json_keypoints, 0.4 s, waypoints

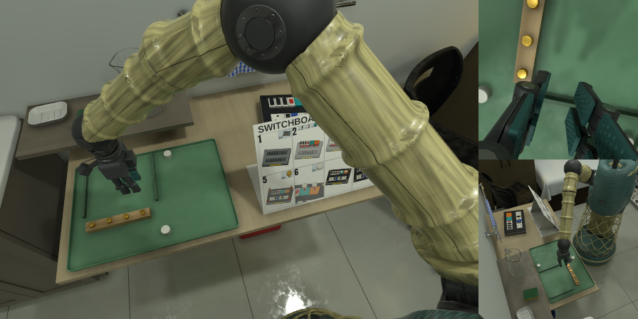R 845 -80 122, -1 0 -100, 71 -71 0, 29. Base. Camera 367 64 800, 31 -47 -82, -83 -55 0
{"arm": {"points": [845.7, -79.6, 241.6, 827.4, -62.5, 121.7, 861.8, -97.2, 121.5]}, "base": [0.0, 0.0, 0.000]}

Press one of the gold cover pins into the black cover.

{"arm": {"points": [905.5, 67.3, 224.1, 887.4, 84.1, 104.2, 922.8, 50.4, 104.1]}, "base": [0.0, 0.1, 0.000]}
